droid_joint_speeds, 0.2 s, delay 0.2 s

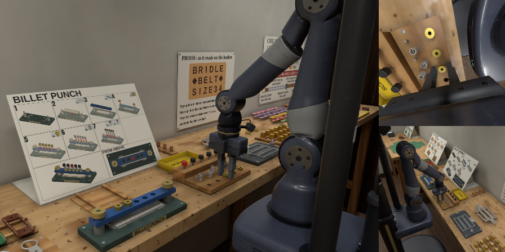R joints -8 6 129 0 45 -83, 282 32 28, 0 0 -100, -100 -2 0, 26. Torso joints 451. Base. Camera -239 779 413, 65 -72 -26, -74 -68 3

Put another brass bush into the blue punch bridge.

[-0.01, 0.00, 0.00, 0.00, 0.01, 0.01, 0.98, 0.000, 0.000, 0.000, 0.00]
